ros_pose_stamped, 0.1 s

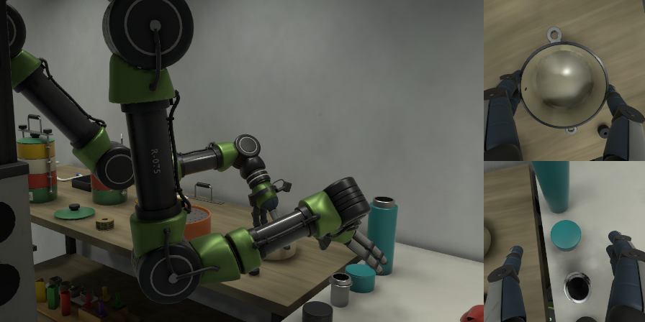R 542 -370 892, 66 -9 -74, -14 -99 0, 126, tips 0 -75 146, 12 74 147, -12 74 147. L 627 -112 852, 23 -12 -97, -48 -88 0, 120, tips 0 70 146, 12 -67 147, -12 -67 147. Base. Camera -449 -790 1322, 79 58 -21, 59 -81 2
right_pose: {position: {x: 0.5418, y: -0.3699, z: 0.8922}, orientation: {x: 0.931, y: -0.064, z: 0.358, w: 0.024}}
right_gripper: {position: 0.1261}
right_thumb: {thumb_x: 0.0000, thumb_y: -0.0749, thumb_z: 0.1456}
right_index: {index_x: 0.0115, index_y: 0.0736, index_z: 0.1467}
right_middle: {middle_x: -0.0115, middle_y: 0.0736, middle_z: 0.1467}
left_pose: {position: {x: 0.6269, y: -0.1124, z: 0.8519}, orientation: {x: 0.961, y: -0.245, z: 0.126, w: 0.031}}
left_gripper: {position: 0.1196}
left_thumb: {thumb_x: 0.0000, thumb_y: 0.0698, thumb_z: 0.1459}
left_index: {index_x: 0.0115, index_y: -0.0668, index_z: 0.1473}
left_middle: {middle_x: -0.0115, middle_y: -0.0669, middle_z: 0.1471}
base: {forward: 0.0000, left: 0.0000, turn_left: 0.000}

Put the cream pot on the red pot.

right_pose: {position: {x: 0.5417, y: -0.3699, z: 0.8923}, orientation: {x: 0.931, y: -0.064, z: 0.358, w: 0.024}}
left_pose: {position: {x: 0.6381, y: -0.0911, z: 0.8831}, orientation: {x: 0.967, y: -0.215, z: 0.137, w: 0.031}}
left_gripper: {position: 0.1049}
left_thumb: {thumb_x: 0.0000, thumb_y: 0.0555, thumb_z: 0.1495}
left_index: {index_x: 0.0115, index_y: -0.0530, index_z: 0.1502}
left_middle: {middle_x: -0.0115, middle_y: -0.0521, middle_z: 0.1500}
